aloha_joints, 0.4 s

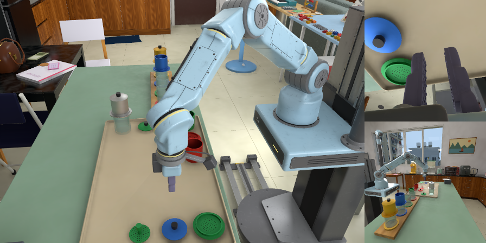R joints -27 51 17 77 -34 65 31, 557 364 911, 0 -1 -100, -2 -100 1, 19. Torso joints 519. Base. Camera 587 881 1428, -9 -84 -54, -99 11 0
[-0.472, 0.883, 0.294, 1.343, -0.596, 1.129, 0.540, 0.27, 0.519, 0.000, 0.000, 0.000]

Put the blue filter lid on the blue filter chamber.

[-0.584, 1.035, 0.293, 1.108, -0.639, 1.224, 0.571, 0.27, 0.519, 0.000, 0.000, 0.000]
